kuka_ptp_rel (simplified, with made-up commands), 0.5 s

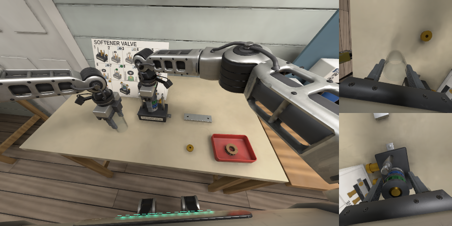R joints 88 -6 -102 54 -85 80 -21, 504 61 85, 0 0 -100, -99 17 0, 68. L joints 92 49 -109 105 -94 73 -43, 428 215 64, 0 0 -100, 99 -16 0, 57. Torso joints 426. Base. Head -3 50. Camera 117 -4 474, 64 -3 -77, -5 -100 0

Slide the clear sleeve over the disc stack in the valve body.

R: PTP_REL {A1 6.03, A2 1.04, A3 3.36, A4 1.98, A5 3.03, A6 5.55, A7 0.56}
L: GRIP(47.1)
